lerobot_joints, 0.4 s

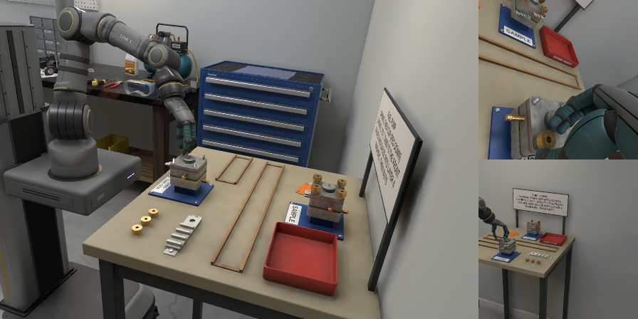R joints 62 -22 54 119 -5 44 39, 437 -50 111, 0 0 -100, 75 -66 0, 28, tips 12 19 104, 17 59 105, 4 60 105. Torso joints 424. Base. Camera 760 -772 420, -22 89 -39, 96 28 9
{"j1.pos": 62.2, "j2.pos": -21.6, "j3.pos": 53.8, "j4.pos": 118.5, "j5.pos": -5.1, "j6.pos": 43.6, "j7.pos": 38.6, "grip.pos": 35, "thumb_x.pos": 12.2, "thumb_y.pos": 19.2, "thumb_z.pos": 104.3, "index_x.pos": 17.4, "index_y.pos": 59.4, "index_z.pos": 105.5, "middle_x.pos": 3.8, "middle_y.pos": 60.0, "middle_z.pos": 105.3, "t1.pos": 424.4, "forward.pos": 0.0, "left.pos": 0.0, "turn_left.pos": 0.0}

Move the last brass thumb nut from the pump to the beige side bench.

{"j1.pos": 62.4, "j2.pos": -21.3, "j3.pos": 54.2, "j4.pos": 119.0, "j5.pos": -5.3, "j6.pos": 43.0, "j7.pos": 39.1, "grip.pos": 31, "thumb_x.pos": 13.2, "thumb_y.pos": 22.2, "thumb_z.pos": 104.3, "index_x.pos": 17.4, "index_y.pos": 56.4, "index_z.pos": 105.5, "middle_x.pos": 3.7, "middle_y.pos": 57.0, "middle_z.pos": 105.3, "t1.pos": 424.4, "forward.pos": -0.1, "left.pos": 0.0, "turn_left.pos": 0.0}
